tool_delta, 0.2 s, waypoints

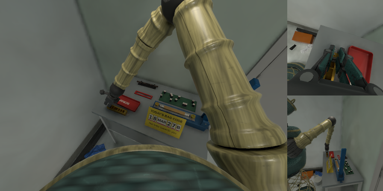R -258 669 501, -46 86 20, 41 1 91, 14. Base. Head -2 49. Camera 731, 0 76 65, 100 0 0

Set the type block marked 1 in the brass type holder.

R498500504500500500496 B500500500 E501500
